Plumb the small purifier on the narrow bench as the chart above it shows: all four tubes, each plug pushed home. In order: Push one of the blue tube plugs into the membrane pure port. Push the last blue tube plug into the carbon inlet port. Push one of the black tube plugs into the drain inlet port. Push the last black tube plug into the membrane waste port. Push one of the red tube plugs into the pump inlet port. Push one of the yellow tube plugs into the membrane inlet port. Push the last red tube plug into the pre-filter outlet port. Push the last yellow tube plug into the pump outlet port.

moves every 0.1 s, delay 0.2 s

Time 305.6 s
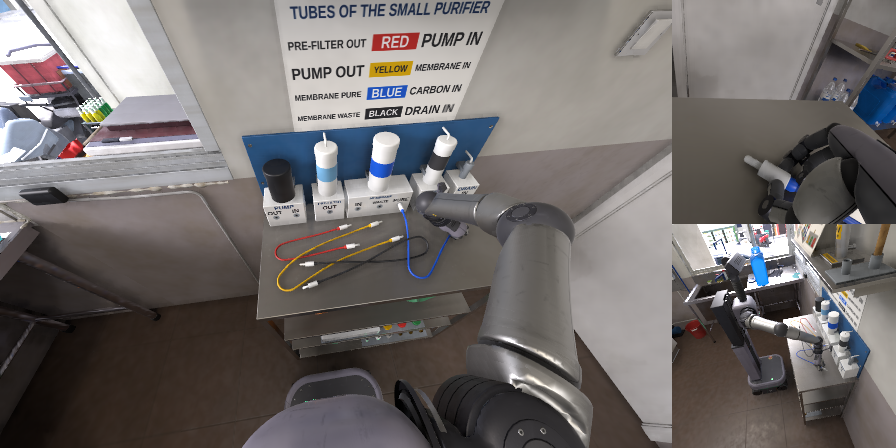C552 R599653359530587538578501438002t515528590i516548591m505537556r491534550e576571299 E492552

Rm500501498r500501498
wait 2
R500496500
R500491500499499500500
R499481500499496500500
R497473499498492500500
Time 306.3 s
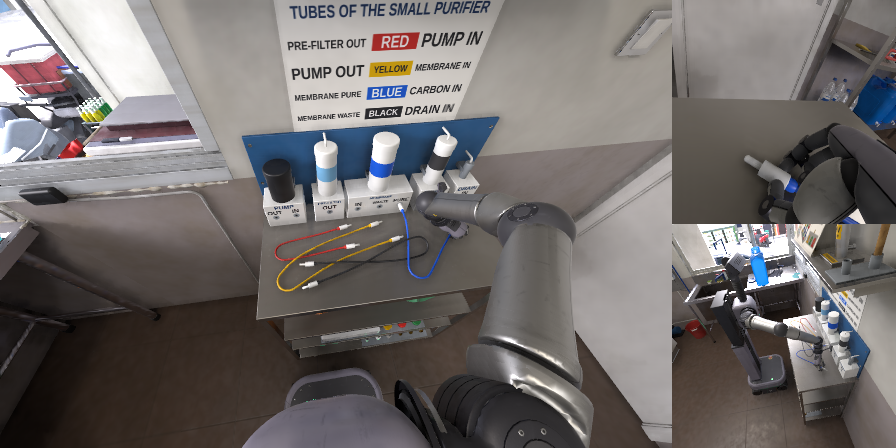C552 R599652359530588538578500438002t515528590i516548592m505538553r491536547e576570298 E492552

R494468499498487500500
R491470500497483501500
R489476500497480501500
R488484500497479501500
R487490501497478501500
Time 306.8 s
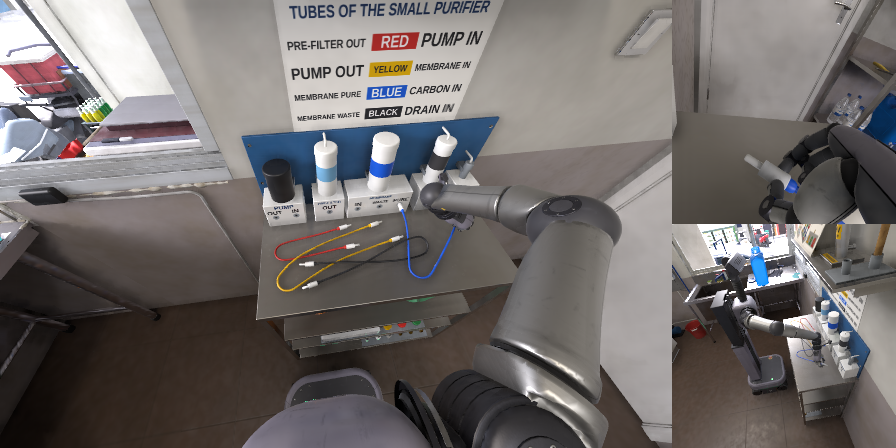C552 R596640360521589540589499455002t515528590i516548592m505538553r491536547e582561292 E492552

R487494501498478501500
R486497502499478501500
R486500504500479500500
R486504508500479500500
R486507514501479500500
